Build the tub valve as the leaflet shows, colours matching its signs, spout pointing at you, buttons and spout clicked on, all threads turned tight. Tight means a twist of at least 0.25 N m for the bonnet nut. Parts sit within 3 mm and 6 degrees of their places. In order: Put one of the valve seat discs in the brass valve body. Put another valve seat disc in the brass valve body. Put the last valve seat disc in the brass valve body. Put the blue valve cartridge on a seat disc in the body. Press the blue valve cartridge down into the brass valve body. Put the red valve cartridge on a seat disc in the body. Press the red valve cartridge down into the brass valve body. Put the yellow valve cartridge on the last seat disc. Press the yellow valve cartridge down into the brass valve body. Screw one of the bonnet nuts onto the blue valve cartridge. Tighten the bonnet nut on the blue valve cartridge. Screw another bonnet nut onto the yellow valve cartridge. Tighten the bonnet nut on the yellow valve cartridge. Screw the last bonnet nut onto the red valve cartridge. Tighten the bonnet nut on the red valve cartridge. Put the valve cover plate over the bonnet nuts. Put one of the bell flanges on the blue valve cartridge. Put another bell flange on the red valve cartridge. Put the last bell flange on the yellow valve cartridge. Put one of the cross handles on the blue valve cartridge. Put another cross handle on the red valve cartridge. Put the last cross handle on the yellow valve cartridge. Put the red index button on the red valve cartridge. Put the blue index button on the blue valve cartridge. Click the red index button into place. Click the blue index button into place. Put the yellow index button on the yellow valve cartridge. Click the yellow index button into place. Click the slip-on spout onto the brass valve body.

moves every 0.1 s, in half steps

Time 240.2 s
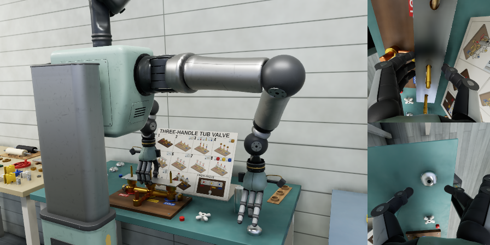C510 R554622487499600497454497411064t500458640i523603629m500540641r477602630e555508428 L459617566500600498546502589053t500536644i523465646m500465646r477465646e416510616

hold
hold
hold
hold
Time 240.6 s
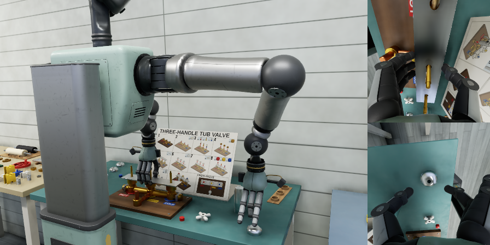C510 R554622487499600497454497411064t500458640i523603629m500540641r477602630e555508428 L459617566500600498546502589053t500536644i523465646m500465646r477465646e416510616

hold
hold
hold
hold
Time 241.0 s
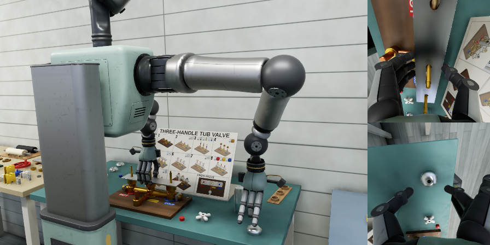C510 R554622487499600497454497411064t500458640i523603629m500540641r477602630e555508428 L459617566500600498546502589053t500536644i523465646m500465646r477465646e416510616

hold
hold
hold
hold
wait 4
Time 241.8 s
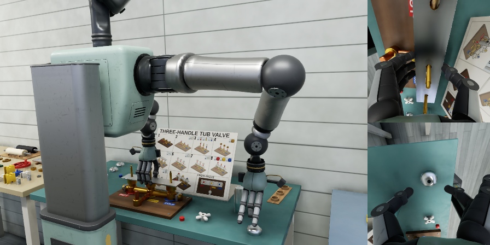C510 R554622487499600497454497411064t500458640i523603629m500540641r477602630e555508428 L459617566500600498546502589053t500536644i523465646m500465646r477465646e416510616

hold
hold
hold
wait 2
R495514497 L497500500t500491499i500506499m500506499r500505499
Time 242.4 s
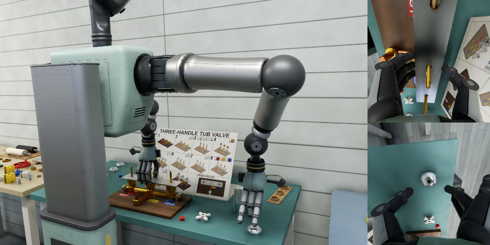C510 R554623487499600497454497411064t500458640i523603629m500540641r477602630e555508428 L459617566500600498546502589053t500536644i523465646m500465646r477465646e416510616

R490530495 Lt500498500i500501500m500501500r500501500
R492538497e523494530 Lt500501500i500499500m500499500r500499500
R493542498e528492539
R493540498 Li500499500m500499500r500499500
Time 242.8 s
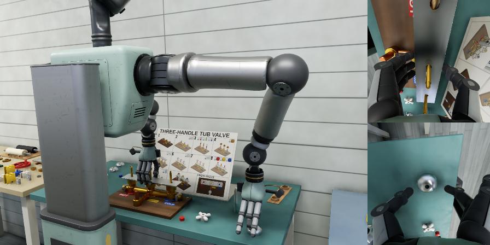C510 R553632486499600497454497411064t500458640i523603629m500540641r477602630e559507434 L459617566500600498546502589056t500538645i523464646m500464646r477464646e416510616

R496534501 L499496498t500501500i500499500m500499500r500499500
R497524500 L499480498t500504500i500496500m500496500r500496500
R496518498t500502497m500498497r500501499 L497458500500498500500t500508500i500493500m500493500r500493500
R497512500t500504495m500497498 L493436504500488500500t500507500i500494500m500494500r500495500
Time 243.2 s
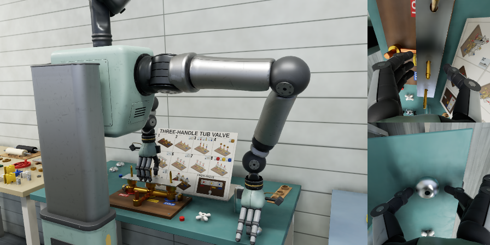C510 R553637487499600497454497411062t500459638i523603629m500539640r477602630e562509439 L459611566500600498544502590065t500542645i523459646m500459647r477459646e416507616

R499506498t500507499i500498502m500490499r500499500 L489424512500478500500t500504500i500497500m500497500r500497500
Rt500514498i500494505m500480496r500497502 L482424531500470500500
R497502497t500515498i500494505m500478494r500494505 L472434553500464500500
R495504497t500516496i500494505m500478492r500495504 L464452571500464500500
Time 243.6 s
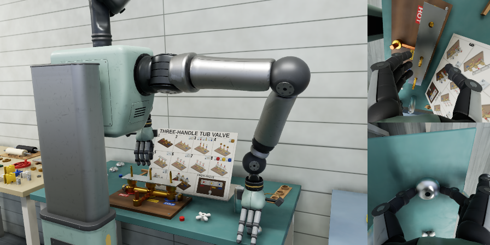C510 R553638487500600498454498411045t500466637i523598633m500528638r477594636e562509439 L454596575501600499522501598069t500544645i523457646m500457646r477458646e405497620

R496506495t500517495i500494505m500477491r500496503 L460468579500464500500e411472516
Rt500517495i500494505m500477489r500496502 L459484584498464501500e408482513
Rt500517493i500493505m500477488 L457496588500464500500e412494508
Rt500517493r500499500 L457504588500464500500
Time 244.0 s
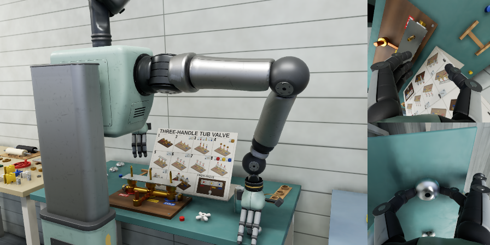C510 R553638487500600498454498411044t500466635i523591639m500528637r477586642e562509439 L445593594501600498495502600069t500544645i523457646m500457646r477458646e385493622

R496502495t500517493 L457508588500462500500
Ri500497502m500478489r500503498 L456514586500462500500
L457516588501464502500
L457518588501464502500
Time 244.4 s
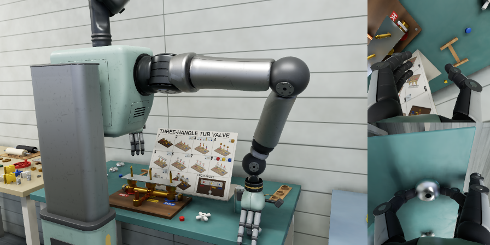C510 R552639486499600497454497411044t500467633i523587641m500528636r477585643e562509440 L436596613501600498467502594069t500544645i523457646m500457646r477458646e369495622

L457522588502462499500
R499490498t500515496 L456524586502462499500e459512493
R499482498 L456524586500464500500e473512494
R497470500e493490485 L459526584500464500500e480514496
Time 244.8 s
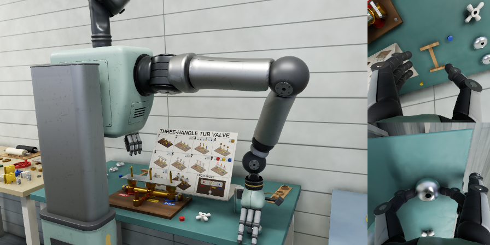C510 R553636487499600497454497411044t500467634i523587641m500528635r477585642e562509438 L427601632502600498442503582069t500544645i523457646m500457646r477458646e360498620

R496462498 L457528585502462499500
R496458498 L459528584502464499500
R499460498 L457530585500464500500
R499476498 L456530583501464502500
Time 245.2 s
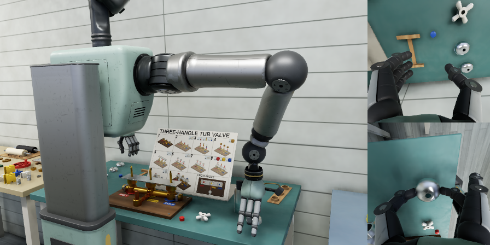C510 R552628486499600497454497411044t500467634i523587641m500528635r477585642e559506433 L418608650503600499422503562069t500544645i523457646m500457646r477458646e357502620

L457532582501462502500
L460532582502464499500
L460532582502464499500
L459530584500464500500e538522507
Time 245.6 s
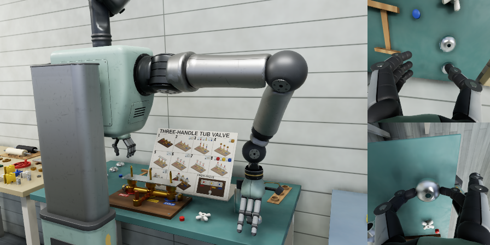C510 R552628487499600497454497411044t500467634i523587641m500528635r477585642e558506433 L409615668503600499408503539069t500544645i523457646m500457646r477458646e360508620

L460530582500464500500
L461528577501466502500
L464526568503468500500
L472520556502474499500
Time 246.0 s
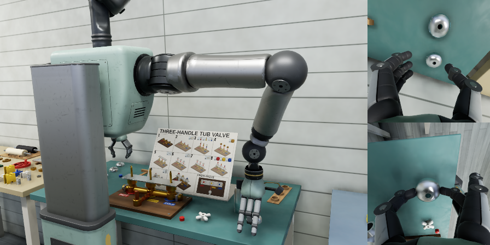C510 R552628487499600497454497411044t500467634i523587641m500528635r477585642e558506433 L401621684503600500401503515069t500544645i523457646m500457646r477458646e370515622

L477516541500482500500
L486508520501490502500
R499498498 L495500504
hold
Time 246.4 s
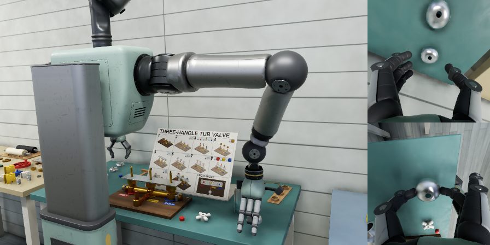C510 R552628487499600497454497411044t500467634i523587641m500528635r477586642e558506433 L400623688503600500400503508069t500544645i523457646m500457646r477458646e377519622

hold
hold
hold
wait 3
R499498498 Lt500502501i500496501m500498501r500496501
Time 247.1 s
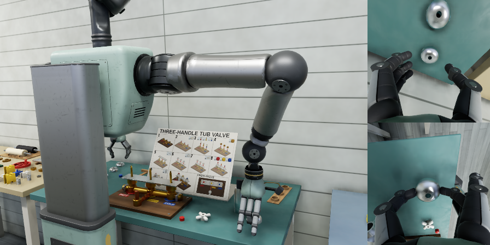C510 R552628487499600497454497411044t500467634i523587641m500528635r477586642e558506433 L400623688503600501400503509069t500544645i523457646m500457647r477458646e377519622

Lt500510503i500484501m500490502r500484501
Lt500518503i500464497m500480502r500460495
Lt500525501i500454488m500474500r500453488
Lt500522498i500459483m500479498r500459483
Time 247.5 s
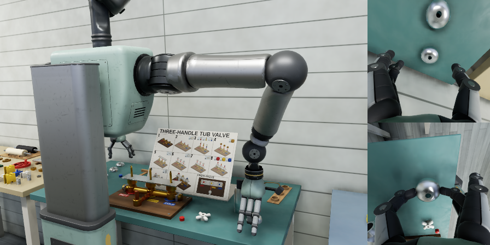C510 R552628487499600497454497411044t500467634i523587641m500528635r477586642e558506433 L400623688503600500400503509113t500564648i523417642m500434649r477415641e377519622

Lt500515497
Li500487491r500488491
Lm500498499
hold
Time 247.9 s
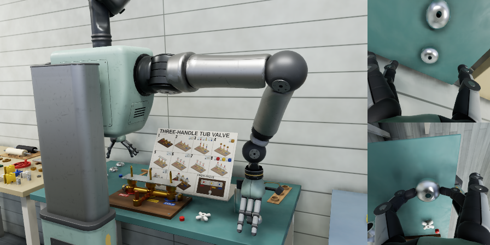C510 R552628487499600497454497411044t500467634i523587641m500528635r477586642e558506433 L400623688503600500400503509126t500574645i523398630m500427647r477398630e377519622

R491498505 Li500499499
R475498517 Lt500501500
R458496531499500498500
R446494542
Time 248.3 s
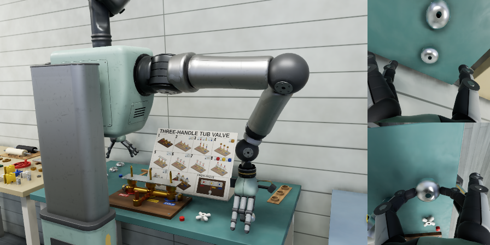C510 R546628491500600497454497411044t500467634i523587641m500528635r477586642e561507437 L400623688503600501400503509126t500576645i523398629m500426646r477398629e377519622

R433492551 L499500498
R422490557
R418488561
R415486563498500501500e539534628
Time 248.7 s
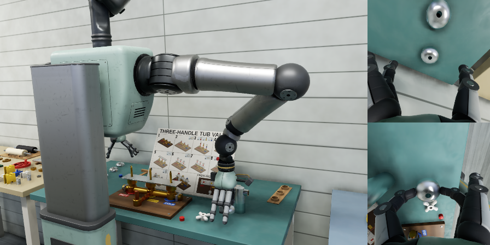C510 R530626504500600496454497411044t500467634i523587641m500528635r477586642e568513453 L400623688503600500400503509126t500576645i523398629m500426646r477398629e377519622

R416482565
R419478562499500498500
R418474558497500500500
R419470559
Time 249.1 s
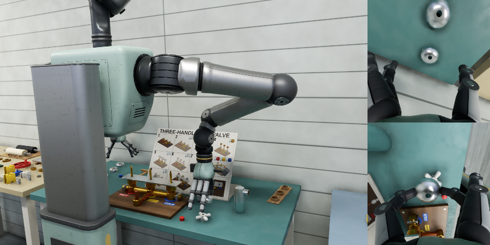C510 R513621517500600495454496411044t500467634i523587641m500528635r477586642e572520485 L400623688503600500400503509126t500576645i523398629m500426646r477398629e377519622

R418466561e474498671
R419462559e458466677
R425456557499500498500e446446666 L499498496
R427450553497500500500e432432644
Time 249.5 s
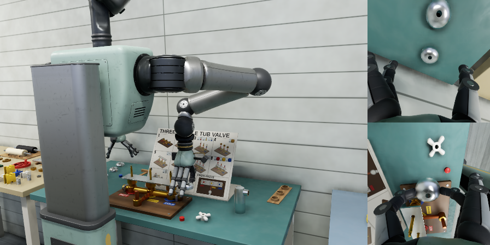C510 R496613530501600495454496411044t500467634i523587641m500528635r477586642e563515522 L400623688503600500400503509126t500576645i523398629m500426646r477398629e377519622

R427448550e428432618
R427446553e422422602
R431452549498500501500e423436580
R440462544
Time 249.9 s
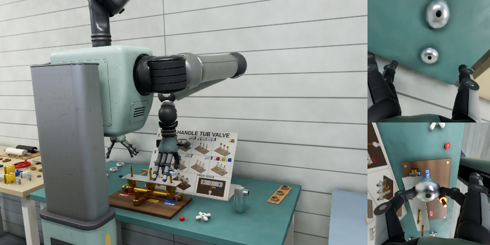C510 R481602542502600493454495411044t500467634i523587641m500528635r477586642e547499545 L399623688503600500400503509126t500576645i523398629m500426646r477398629e377519622

R451478535t500516494m500478491
R466498525500500500500
R481508514
R491504505
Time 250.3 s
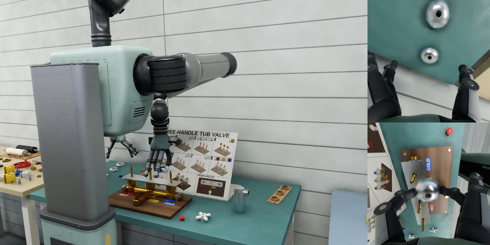C510 R474602547502600493454495411044t500467634i523587641m500528635r477586642e539499552 L399623688503600500400503509126t500576645i523398629m500426646r477398629e377519622

R499500498
hold
hold
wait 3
R502498496
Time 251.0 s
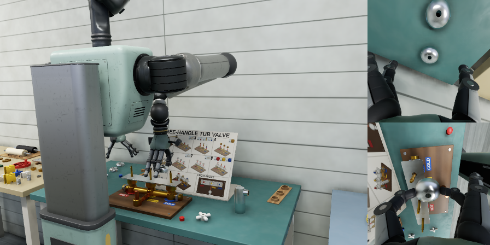C510 R474602547502600493454495411044t500467634i523587641m500528635r477586642e538499552 L399623688503600500400503509126t500576645i523398629m500426646r477398629e377519622

R503498495
hold
hold
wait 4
R512500508 L500500494t500496500m500504500
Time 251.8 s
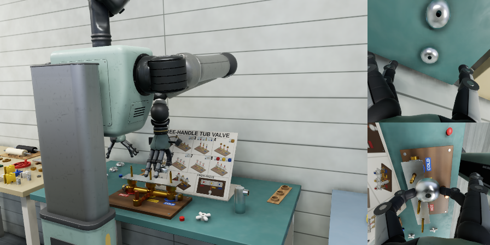C510 R475601547502600493454495411044t500467634i523587641m500528635r477586642e539499552 L399623688503600500400503509126t500576645i523398629m500426646r477398629e377519622

R524502519 L500502494t500493500m500508500
R530504522 Lt500490500m500510500
R528504520501500502500 Lt500490500m500510500
R520506517 Lt500491499m500510500
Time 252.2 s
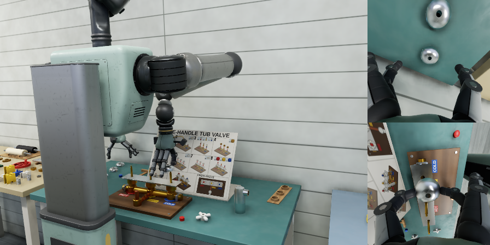C510 R480603552501600493454495411044t500467634i523587641m500528635r477587642e544499548 L399624688503600500400503509111t500566646i523398629m500437647r477398629e377519622

R512506508 Lt500492499m500511500
R505506503 Lt500494499m500511500
R502504499 Lt500494500m500511500
R500508497 Lt500493500m500511497
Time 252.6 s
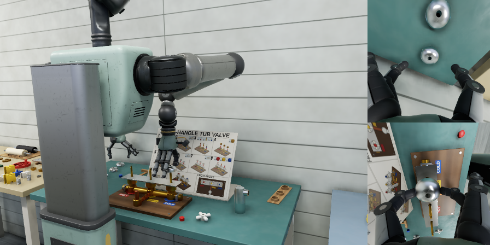C510 R482604553501600494454495411044t500467634i523587641m500528635r477587642e545500547 L399624688503600500400503509090t500558645i523398629m500450647r477398629e377519622

R500512497 Lt500492500m500508496
R500514497 Lt500491500m500505497
R500516497 Lt500491499m500503497
R500518497 Lt500491496
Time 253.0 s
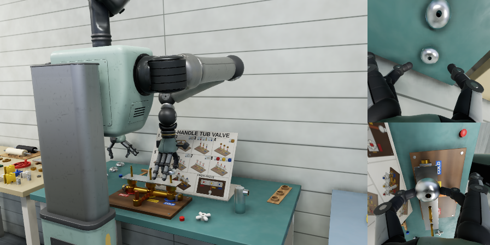C510 R481607553501600493454495411044t500467634i523587641m500528635r477587642e544502547 L399624688503600500400503509072t500549645i523398629m500459643r477398629e377519622

R500518497 L500500497t500499500m500505499
R500518497 L500516494t500493501i500504503m500515497r500504503
R502520499 L502534490t500497497i500499500m500499500r500499500
R502520499 L502544490t500492499i500500501m500504499r500501501
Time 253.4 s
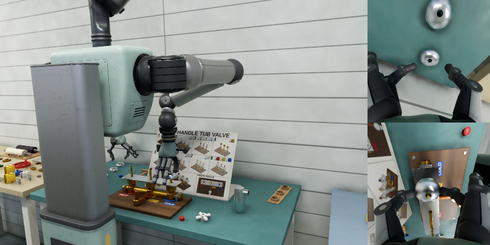C510 R482612553501600494454495411044t500467634i523587641m500528635r477587642e544506548 L400628688503600500400503509057t500543644i523399631m500468640r477399631e379522622

R500518497e498508501 L502542493t500487498i500504503m500511497r500504503
R500516497 L500534494t500501497i500500499m500494500r500499499
R500514497 L499522496t500503496m500493498
R500510497 L500514494t500506499i500495495m500491500
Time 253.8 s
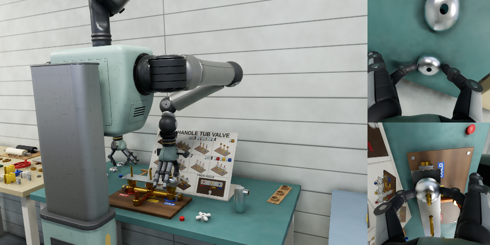C510 R482616553501600494454495411044t500467634i523587641m500528635r477587642e543508548 L400635688503600500400503508054t500538640i523403634m500466640r477399630e385529620

R500504497 L500508494t500495499i500496497m500510497r500501501
Lt500485497i500499500m500524492r500505504
Lt500482496i500505504m500526491r500506505
L502508493t500482495i500508506m500520492r500506505
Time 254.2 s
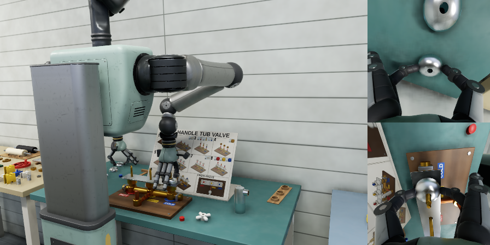C510 R482617553501600494454495411044t500467634i523587641m500528635r477587642e543509548 L400636688502600501400502508044t500535639i523402634m500474636r477402632e386530619

L502510493t500482495i500507505m500519493r500506505
Lt500482493i500504503m500519490r500507505
R500500500 Lt500482493r500507504
Li500499499m500519491r500507504
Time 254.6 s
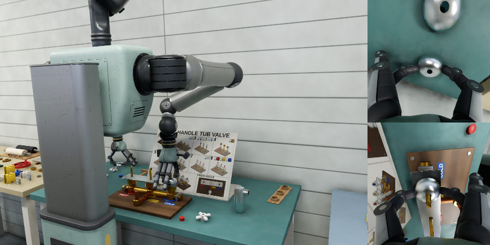C510 R482617553501600494454495411044t500467634i523587641m500528635r477587642e543509548 L400636688503600501400503508044t500535637i523411640m500473634r477410638e387531619

Lm500520492r500507504
Lt500484496m500519493r500507504
Lt500485496i500503502m500517494r500507504
Lt500487497i500505503m500515495r500507503
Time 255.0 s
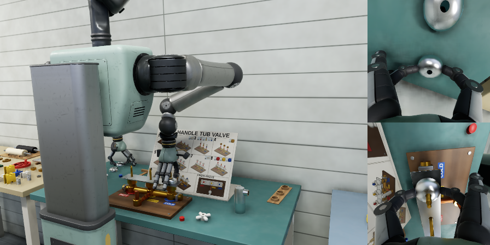C510 R482617553501600494454495411044t500467634i523587641m500528635r477587642e543509548 L400637688504600501400503508044t500535636i523411640m500473634r477418643e386531619

Lt500488497m500513496
L501498492t500489498i500502501m500512497
L501488492i500502501m500511497r500502501
L499474493t500490498m500510497
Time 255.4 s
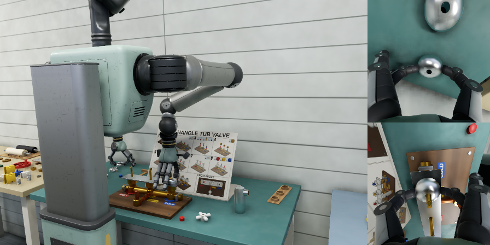C510 R482617553501600494454495411044t500467634i523587641m500529635r477587642e543509548 L400636688503600501400503509044t500534636i523416643m500472635r477422644e385529620

L500460494t500485496m500519492
L500454494t500485496i500501501m500522491
R500498497 L500456494t500485494i500501501m500523486
L498472494t500485492
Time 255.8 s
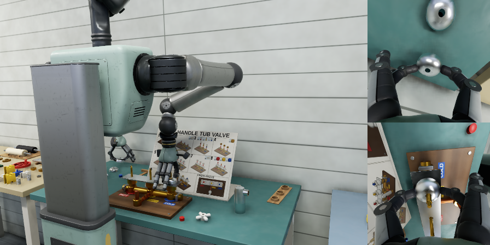C510 R482617553501600494454495411044t500467633i523587641m500529635r477587642e543509548 L400628687503600501400503509042t500532636i523417643m500472635r477422645e378522621

L500488494i500498499
Li500497498
Lt500487494i500496498
hold
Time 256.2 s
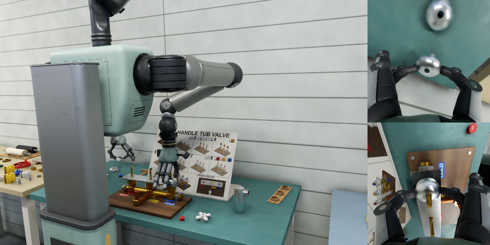C510 R482617553501600494454495411044t500467633i523587641m500529635r477587642e543509548 L400627687503600500400503509042t500531633i523414642m500471635r477422645e378522622

hold
L500496494
L502494493
hold
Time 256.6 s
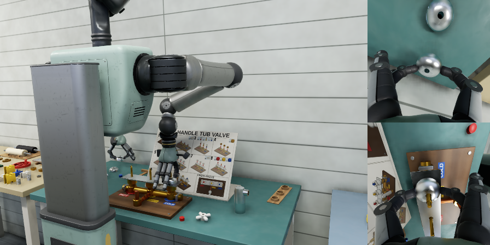C510 R482617553501600494454495411044t500467633i523587641m500529635r477587642e543509548 L400627687503600500400503509042t500531633i523413641m500471634r477422645e377521622

hold
Lt500488497m500524486
hold
Rt500508498m500488497r500501499 L504494486500506500500
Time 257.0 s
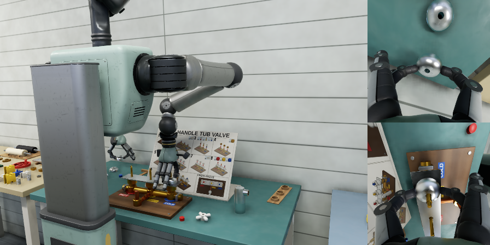C510 R482617553501600494454495411044t500467633i523587641m500529636r477587642e543509548 L400627687503600500400503509042t500532633i523413641m500472634r477422645e377521622

R500498497t500499500m500499500r500501500 L512488468499516498500
Rt500499501m500500501 L521480448497528500500
Rt500499502m500500502r500501499 L528474428496538501500
R500496497t500500501 L536470416496544501500e465464499
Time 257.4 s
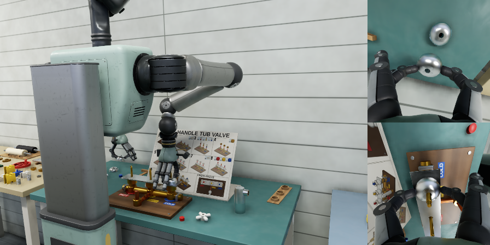C510 R481616553501600494454495411048t500465635i523587641m500531638r477586642e543508548 L405623675503600497405503532042t500532634i523413641m500472634r477422645e369516622

Rt500498503i500501499m500500502 L541466404494552500500e470460499
R502486496m500500502r500499501 L541464398494554500500e476466500
R500468497 L543466400493554498500e489468499
R500448497t500499501i500504497m500501500r500504497 L543468397492556499500e500474500
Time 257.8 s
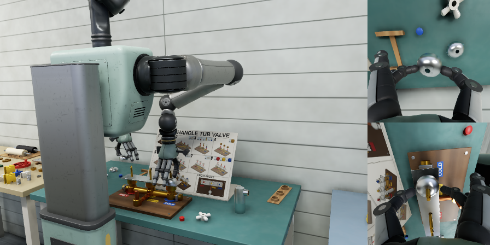C510 R481611553501600494454495411050t500463638i523587641m500532640r477586642e544506548 L414616654501600493426506567042t500532634i523413641m500472634r477422645e362507621

R502430499t500498500i500509493m500503498r500508494 L543466400493554498500
R514438483t500502494i500515489m500504496r500516487 L543468400492554497500
R531468457500498500500t500504491m500500492 L543466400492556497500
R549504434501496502500t500506492m500495493 L544468398492554497500
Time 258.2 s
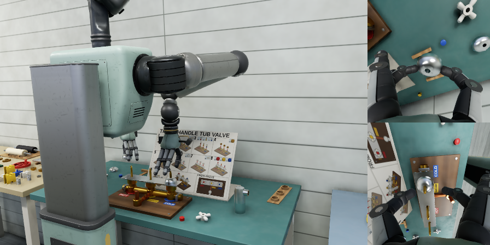C510 R486602547501600494455495411049t500466632i523602630m500533634r477596635e548498543 L423610633499599488459511591042t500532634i523413641m500472634r477422645e362503621

R558528423501496502500t500506495m500497495r500508493e557522435 L545468400492554497500
R561542421501496502500t500500498m500497498e556530427 L543470400490554495500
R559548422500496500500m500497499 L543470400492554494500
R556548425500496500500t500499501 L541472401492552494500e549480505
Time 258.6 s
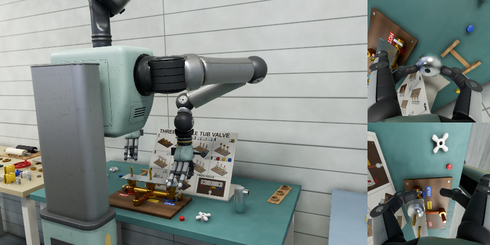C510 R499611531500600494458495409043t500468628i523602630m500528631r477599632e561504527 L433604611497598483499517599042t500532634i523413641m500472634r477422645e368500622

R555548426501496502500t500502501e554554376 L540474399492554494500
R553546430501496502500e550558359 L538476403492552494500
R550542435500496500500t500503500r500503498e536556358 L537480412492546494500
R540534449502496499500e520540377 L529490430492536494500
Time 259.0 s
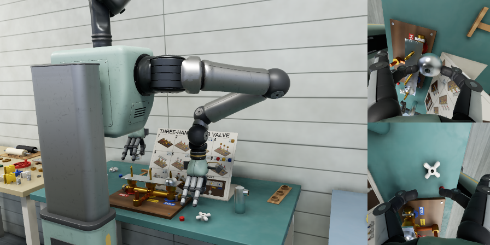C510 R510621517499600495461495408040t500470629i523602630m500527630r477600631e571516499 L442599592494598480535521591042t500532634i523413641m500472634r477422645e380496623

R530526461r500503497e508524406 L519502446493528495500
R517516474t500501500 L510506465495518497500
R505506490 L502502487499508498500
R499500498500500500500
